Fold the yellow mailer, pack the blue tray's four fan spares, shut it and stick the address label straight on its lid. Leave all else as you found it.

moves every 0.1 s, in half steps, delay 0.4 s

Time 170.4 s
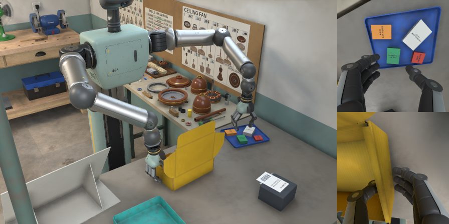C529 R490752551511599508421514441029t500467644i523513646m500514646r477516646e419643534 L601739635500600500599500514060t500539645i523462647m500461647r477462647e570635695

R488422495500556500500m500502500
R486424487502572500500t500503500i500501500
R486426487502574501500t500503500r500501500
R492426484500574502500t500503500e495458503
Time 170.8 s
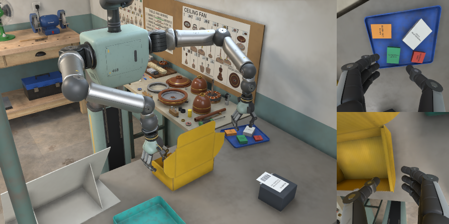C529 R488734554512599506416514448051t500461645i523529647m500529647r477529646e413633532 L601738635500600500599500514061t500540645i523462647m500461647r477462647e570635695

R498428478500574502500t500503500e509438512
R510432466503574505500t500503500e521426519 L499498502
R521436453504574509500t500504500e538426527
R526438448504572509500e547440531
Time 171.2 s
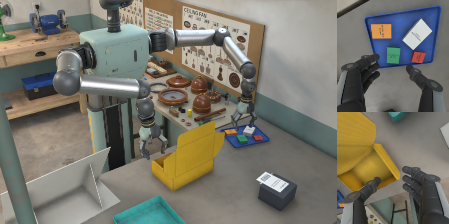C529 R486718550514599500401514501049t500464645i523530646m500530647r477530646e408626531 L601738635500600500599500514061t500540645i523462647m500461647r477462647e570635695

R529442445506572509500e547452531
R540466430521560501500e539494515
R549494417536542489500e531534498
R532508438528524489500
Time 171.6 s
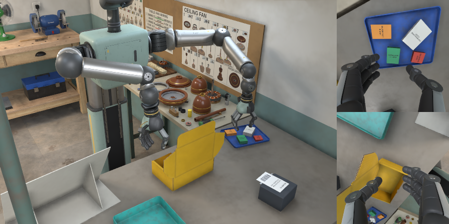C529 R489705543508600496413509548046t500466645i523530646m500530647r477530646e412613535 L601738635500600500599500514061t500540645i523462647m500461647r477462647e570635695

hold
hold
hold
R497498503500500498500
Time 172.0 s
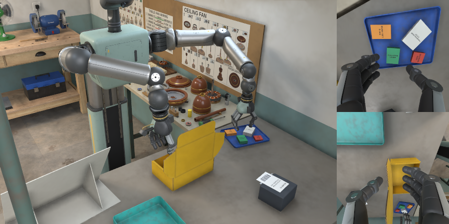C529 R499700527511599513439496579045t500468645i523530646m500530647r477530646e420612538 L601739635500600500599500514061t500540645i523462647m500461647r477462647e570635695

R498500499
hold
L497498497
hold
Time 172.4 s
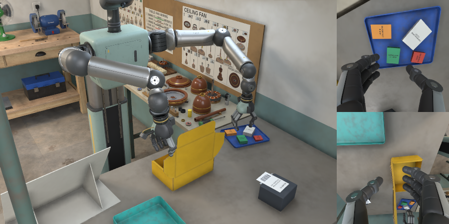C529 R499700527512598513439497579044t500468645i523530646m500530647r477530646e420612538 L601738636500600500599500514061t500540645i523462647m500461647r477462647e570635695

hold
hold
hold
L498534500
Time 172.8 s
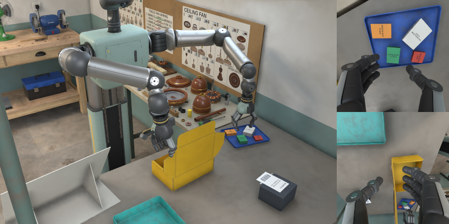C529 R499700527512598513439497579044t500468645i523530646m500530647r477530646e419613537 L601739635500600500599500514061t500540645i523462647m500461647r477462647e570635695

L498568500
L497574503
L498564500e502524468
L498548500
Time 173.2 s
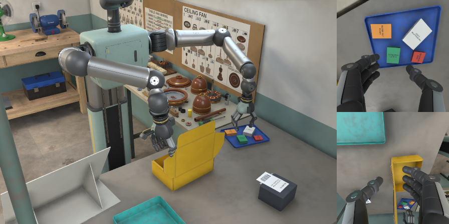C529 R499700527512598513439497579044t500468645i523530646m500530647r477530646e419613537 L601742635500600500599500514061t500540645i523462647m500461647r477462647e570636694

L496532499
L496516501
hold
hold
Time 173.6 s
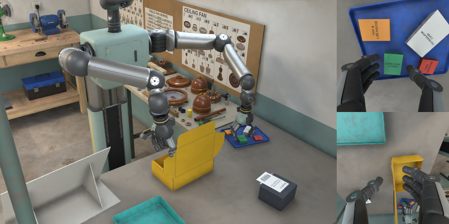C529 R500700527512598513439497579044t500468645i523530646m500530647r477530646e420613537 L601756635500600500599500514061t500540645i523462647m500461647r477462647e570641689

Lt500498500i500502500m500502500r500502500
Lt500495500i500505500m500505500r500505500
hold
Lt500495500i500505500m500505500r500505500
Lt500495500i500505500m500505500r500505500
Lt500495500i500505500m500505500r500505500
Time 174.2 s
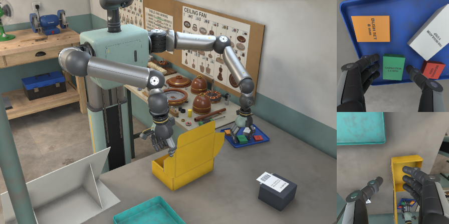C529 R499700527512598513439497579044t500468645i523530646m500530647r477530646e419613537 L601759635500600500599500514060t500539645i523462647m500462647r477463647e570643688

Lt500495500i500505500m500506500r500505500
Lt500494500i500506500m500506500r500505500
Lt500494500i500506500m500506500r500505500
Lt500499500i500501500m500501500r500501500
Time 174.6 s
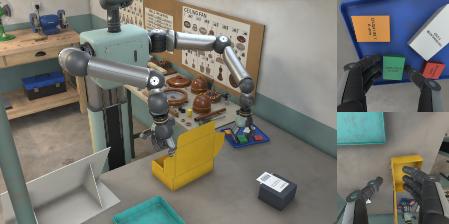C529 R499700527512598513439497579044t500468645i523530646m500530647r477530646e419613537 L601759635500600500599500514050t500535645i523467647m500467647r477468647e570643688

Lt500493498i500503499m500503499r500503499
Lt500487496i500505498m500506498r500506498
Lt500483495i500508498m500509498r500508498
Lm500509498
Li500509498r500509498
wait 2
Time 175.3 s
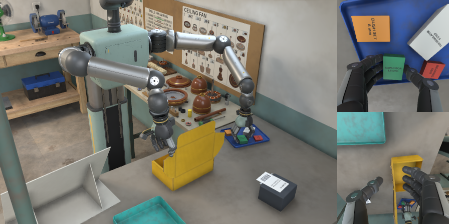C529 R499700527512598513439497579044t500468645i523530646m500530647r477530646e419613537 L601759635500600500599499514041t500530645i523472647m500472647r477472647e570643688

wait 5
L497496503
hold
hold
hold
L498476499500498500500
L497450497
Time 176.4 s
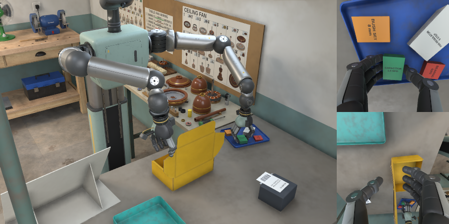C529 R499700527512598513439497579044t500468645i523530646m500530647r477530646e419613537 L601758635501600500599499514040t500530645i523472647m500472647r477472647e570643689

L493420496
L481406488500498500500
L447430462500492500500
L415470435502486501500
L402488422502484501500e501496438
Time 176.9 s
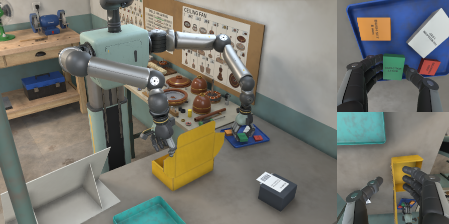C529 R499700527512598513439497579044t500468645i523530646m500530647r477530646e419613537 L601752635500600500599500515040t500530645i523472647m500472647r477472647e570639692

L401490420500484500500e497496433
L402490422500486500500e496498429
L400488424500486500500e493504423
L400490422500484500500e486504413
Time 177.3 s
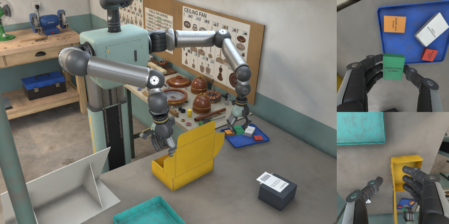C529 R499700527512598513439497579044t500468645i523530646m500530647r477530646e419613538 L588740624500600500597500523040t500530645i523472647m500472647r477472647e570635687

L402490422500484502500e484504411
L399488420500484502500e479502408
L400492422500484500500e467492401
L402490422500484500500e460488401
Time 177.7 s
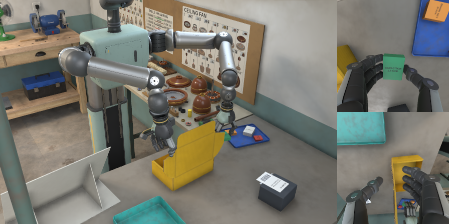C529 R499700527512598513439497579044t500468645i523530646m500530647r477530646e420613537 L567738607501600500594499534040t500530645i523472647m500472647r477472647e569635671

L402488424500484500500e455494404
L400488424498484500500e445490405
L400490422498486500500e434490403
L405490425500486500500e432498412
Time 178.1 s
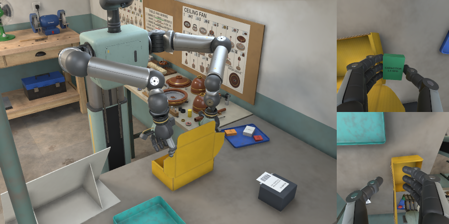C529 R499700527512598513439497579044t500468645i523530646m500530647r477530646e420613538 L546736588500600500589500545040t500530645i523472647m500472647r477472647e562634650

L408490429500486502500e430506419
L444494457500490500500
L482496488
L501500504498500500500
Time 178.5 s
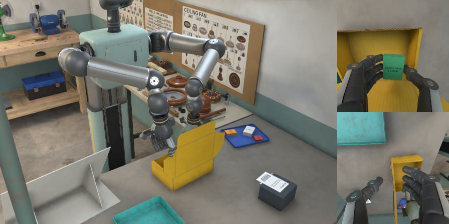C529 R499700527512598513439497579044t500468645i523530646m500530647r477530646e419613537 L525734571500600500584500555040t500530645i523472647m500472647r477472647e549632630

hold
L500504500
L494534475
L491568455500498500500
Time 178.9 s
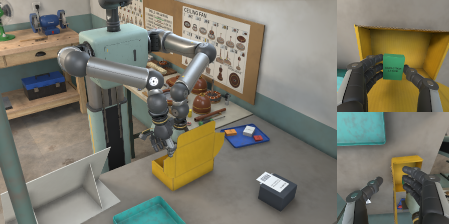C529 R499700526512598513439497579044t500468645i523530646m500530647r477530646e419612537 L515733562501600501580499560040t500530645i523472647m500472647r477472647e544633624

L492592467
L497596488
L500574502
L501540504
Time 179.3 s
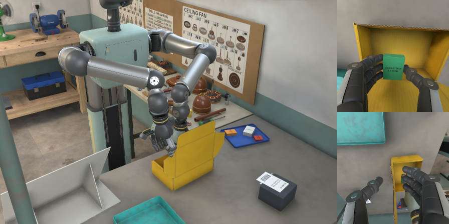C529 R499700527512598513439497579044t500468645i523530646m500530647r477530646e420612537 L514739559500600500580500560040t500530645i523472647m500472647r477472647e539638619

L499518504
L499510502
hold
hold
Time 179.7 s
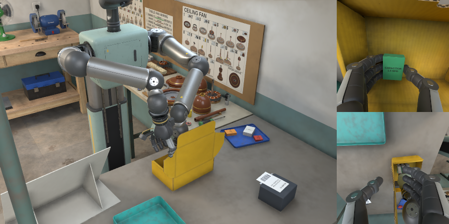C529 R499700526512598513439497579044t500468645i523530646m500530647r477530646e419612537 L514756556500600500580500560040t500530645i523472647m500472647r477472647e534648617

hold
hold
hold
hold
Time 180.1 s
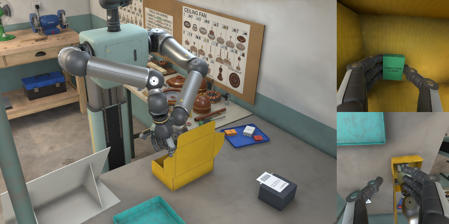C529 R499700526512598513439497579044t500468645i523530646m500530647r477530646e419612537 L514759556500600500580500560040t500530645i523472647m500472647r477472647e534649617

L501498504
hold
L501498504
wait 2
Lt500488497i500506498m500507498r500507498
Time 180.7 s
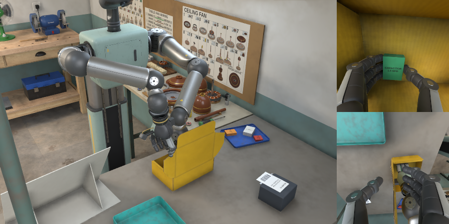C529 R499700526512598513439497579044t500468645i523530646m500530647r477530646e419612537 L514759556500600500580500560040t500530645i523472647m500472647r477472647e534649617

Lt500496499i500502499m500502499r500502499
Lt500501500i500499500m500499500r500499500
hold
Lt500501500i500499500m500499500r500499500
Li500499500m500499500r500499500
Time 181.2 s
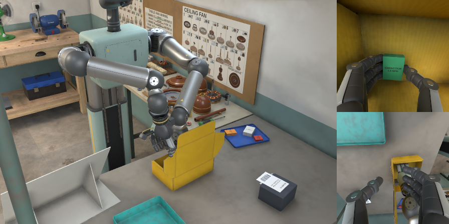C529 R499700526512598513439497579044t500468645i523530646m500530647r477530646e419612537 L514759556500600500580500560041t500530645i523472646m500472647r477472646e534649617

Lt500503500i500497500m500497500r500497500
Lt500507500i500494500m500493500r500494500
Lt500507500i500493500m500493500r500493500
Lt500505500i500495500
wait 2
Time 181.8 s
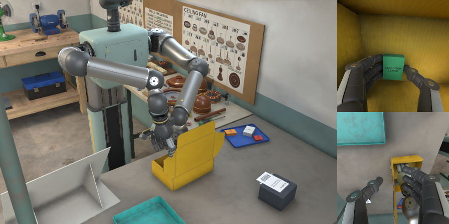C529 R499700526512598513439497579044t500468645i523530646m500530647r477530646e419612537 L514759556500600500580500560046t500533645i523469647m500469647r477469647e534649617

hold
hold
hold
hold
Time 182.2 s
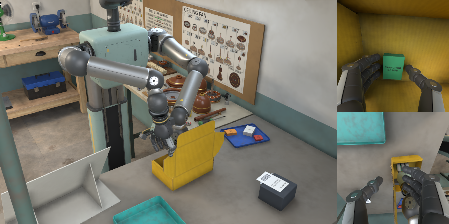C529 R499700526512598513439497579044t500468645i523530646m500530647r477530646e419612537 L514759556500600500580500560058t500538645i523463647m500463647r477463647e534649617

L498444515t500503500i500496500m500497500r500497500e517462504
L497390530t500505500i500495500m500495500r500495500
L504372547
L516388564500504500500e552418549
L551436580502516500500e555430560
L584480588502526500500e563460577
L600502592502532501500e566482590
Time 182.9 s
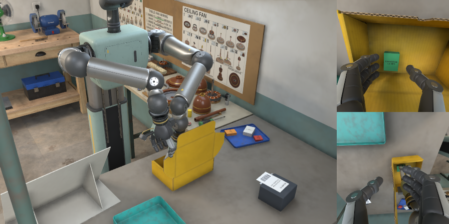C529 R499700526512598513439497579044t500468645i523530646m500530647r477530646e419612537 L514741561500600499580500561065t500542645i523460647m500460647r477460647e542637622

L604506591500532502500e562500596
L601506590500532500500e554502598
L602504594502532500500e543494596
L599502590500532500500e535496596
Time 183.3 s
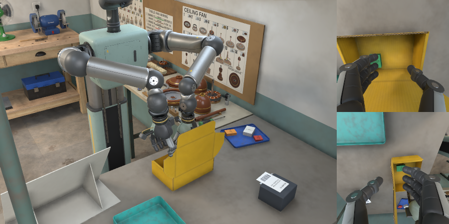C529 R499700526512598513439497579044t500468645i523530646m500530647r477530646e419613537 L530733579501600500589500546067t500543645i523459647m500459647r477459647e556627640

L597504589500532500500e529498596
L599506590500532498500e522502594
L601506590501532498500e514510589
L599504588501532498500e510522586
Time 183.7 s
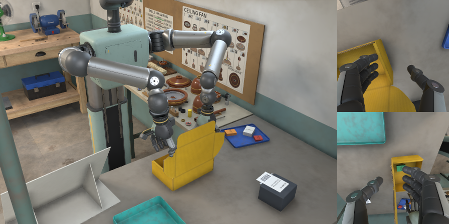C529 R499700527512598513439497579044t500468645i523530646m500530647r477530646e419612537 L552734599500600500597500523067t500543645i523459647m500459647r477459647e566626663

L597502589500532500500
L599504588500532500500
L598504586500532498500e497520563
L599504588500532498500e495518555
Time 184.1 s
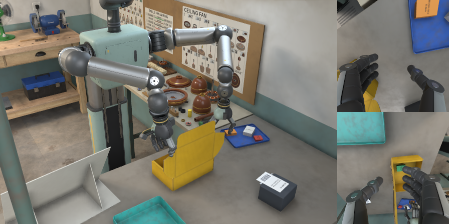C529 R499700527512598513439497579044t500468645i523530646m500530647r477530646e419613538 L574736619500600500600500499067t500543645i523459647m500459647r477459647e570628685

L596504587500532498500
L598502586501532498500
L592504584501530498500
L555502552500520498500
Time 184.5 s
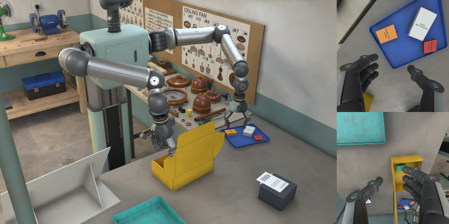C529 R499700527512598513439497579044t500468645i523530646m500530647r477530646e419613538 L596738640499600499597500475067t500543645i523459647m500459647r477459647e569632700

L517498518
hold
hold
hold
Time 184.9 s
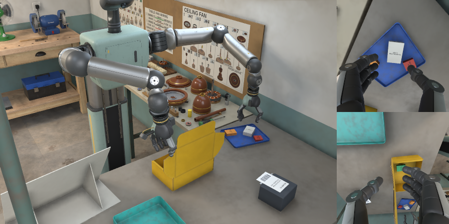C529 R500700527512598513439497579044t500468645i523530646m500530647r477530646e419613538 L615739656500600500590500456067t500543645i523459647m500459647r477459647e568633705

hold
L496498499
L495498497
L495498497
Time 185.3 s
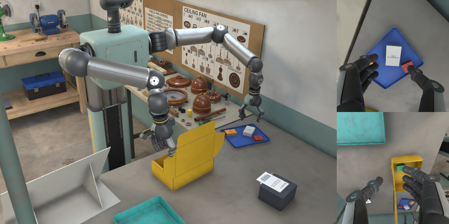C529 R499700527512598513439497579044t500468645i523530646m500530647r477530646e419613538 L615738656500600500589500455067t500543645i523459647m500459647r477459647e568633705

hold
hold
hold
L499534502
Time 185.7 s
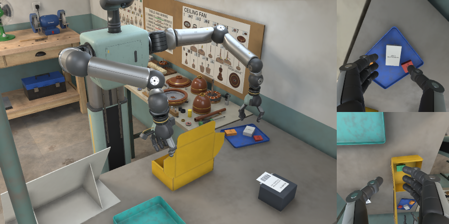C529 R499700527512598513439497579044t500468645i523530646m500530647r477530646e419613538 L614739656500600500589500455067t500543645i523459647m500459647r477459647e568633705

L500568502
L500576500e508538467
L498562499500500500500e504542474
L496548501e499536482
L497532503e502522483
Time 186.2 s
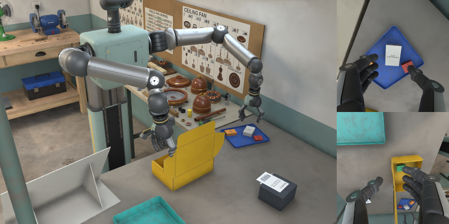C529 R499700527512598513439497579044t500468645i523530646m500530647r477530646e419613538 L614744656500600500589500455067t500543645i523459647m500458647r477459647e569636702

L496514501
hold
L498498500
hold
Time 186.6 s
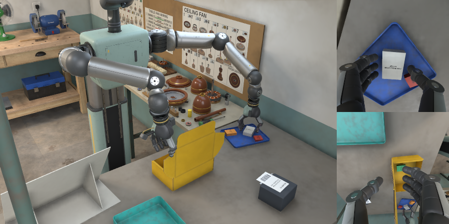C529 R499700527512598513439497579044t500468645i523530646m500530647r477530646e419613537 L615757656500600500589500455067t500543645i523459647m500458647r477459647e569643699

Lt500498500i500502500m500502500r500502500
Lt500495500i500505500m500505500r500505500
hold
Lt500495500i500505500m500505500r500505500
Lt500495500i500505500m500505500r500505500
Lt500495500i500505500m500505500r500505500
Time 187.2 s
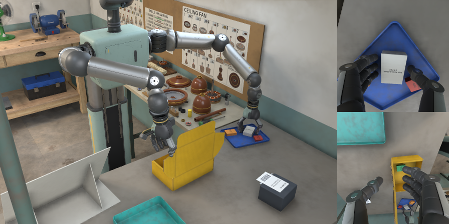C529 R499700527512598513439497579044t500468645i523530646m500530647r477530646e419613537 L615759656500600500589500455066t500543645i523459646m500459647r477459647e569643698

Lt500495500i500505500m500505500r500505500
Lt500495500i500505500m500505500r500505500
Lt500495500i500505500m500505500r500505500
Lt500499500i500505500m500505500r500501500
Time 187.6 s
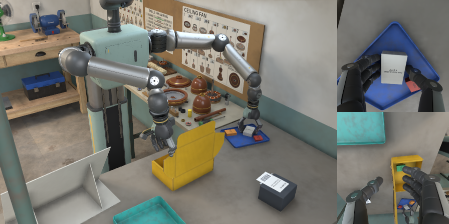C529 R499700527512598513439497579044t500468645i523530646m500530647r477530646e419613537 L615759656500600500589500455055t500537645i523464646m500464647r477465647e569643698

Li500499500m500501500
Lt500493498i500502499m500502499r500503499
Lt500487497i500505499m500505499r500506499
Lt500482495i500508498m500508498r500509498
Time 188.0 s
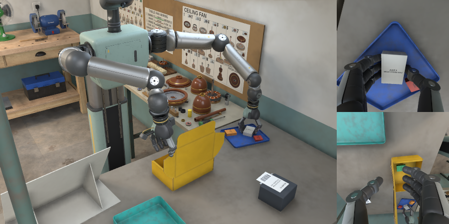C529 R499700527512598513439497579044t500468645i523530646m500530647r477530646e420613537 L615758656500600500589500455047t500534645i523469647m500469647r477469647e569643698

Lt500484496
Li500509498m500509498r500509498
hold
Li500508499
hold
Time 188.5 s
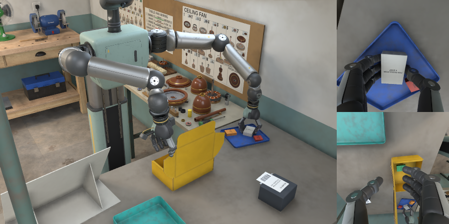C529 R499700527512598513439497579044t500468645i523530646m500530647r477530646e420613537 L615759656500600500589500455045t500532645i523469646m500469646r477469646e569643698

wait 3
L496476501
L496450501
L493420496500498500500
L480404487500494500500
L450430457500484500500
L420468428502472500500
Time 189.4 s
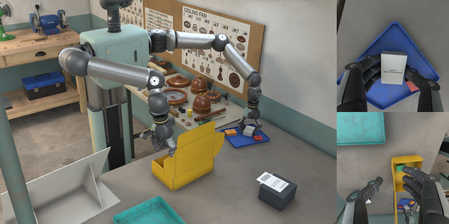C529 R500700527512598513439497579044t500468645i523530646m500530647r477530646e419613537 L615755656500600500589500455045t500532645i523469646m500469646r477469646e569641701

L406488415502468500500
Re507500502 L404490413500468500500e507496453
L402492416500468502500e508496444
L405490417500468502500e508498436
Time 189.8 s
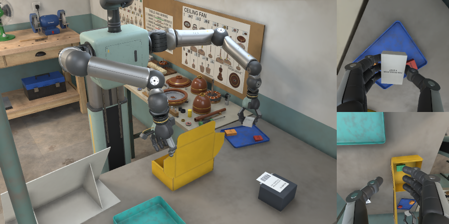C529 R499700527512598513439497579044t500468645i523530646m500530647r477530646e419613537 L608740649500600500593500463045t500532645i523469646m500469646r477469646e569637703

L405490417500466500500e505500429
L406488415500466500500
L406490416500468502500
L404490415499468502500
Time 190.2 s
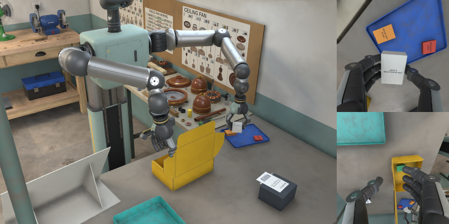C529 R499700527512598513439497579044t500468645i523530646m500530647r477530646e420612538 L587739630500600500599500487045t500532645i523469646m500469646r477469646e570636693

L405490417500466500500e485504407
Re509504502 L405490417500466500500e478488396
L404490415500468500500e470472392
L404490413500468500500e459478389
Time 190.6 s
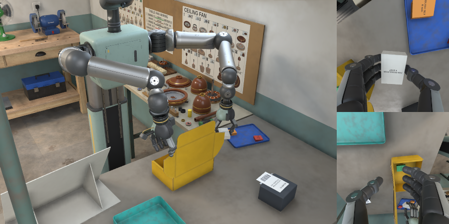C529 R499700527512598513439497579044t500468645i523530646m500530647r477530646e420612538 L567737610500600500599500512045t500532645i523469646m500469646r477469646e570637676

L406490416500468502500e453492396
L409492420499468502500e444490401
L421498425498470500500e442496410
L445512438500476500500
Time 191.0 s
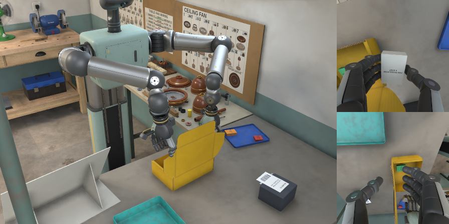C529 R499700527512598513439497579044t500468645i523530646m500530647r477530646e420612537 L546735591501600500593499537045t500532645i523469646m500469646r477469646e563633652

L488538460498486500500
L523566484
L526582497
L511586501
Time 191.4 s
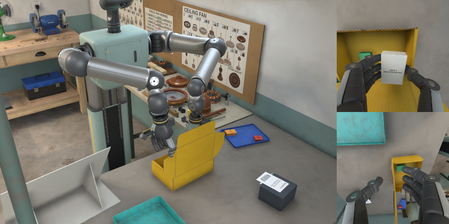C529 R499700526512598513439497579044t500468645i523530646m500530647r477530646e419613538 L530735575500600501583500555045t500532645i523469646m500469646r477469646e555632637

L500564502
L499536502
L499518502
L499510502
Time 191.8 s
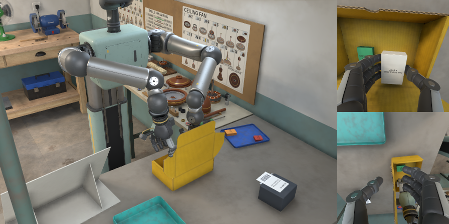C529 R499700527512598513439497579044t500468645i523530646m500530647r477530646e419612537 L531750569500600500580500560045t500532645i523469646m500469646r477469646e550644631

hold
hold
hold
hold
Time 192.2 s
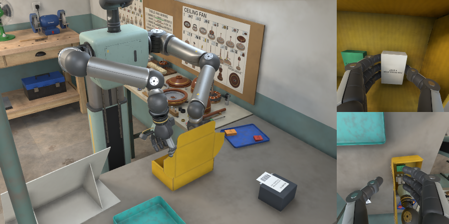C529 R499700526512598513439497579044t500468645i523530646m500530647r477530646e419612537 L531758569500600500580500560045t500532645i523469646m500469646r477469646e549648630

hold
L501498504
hold
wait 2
Lt500492498i500504499m500504499r500505499
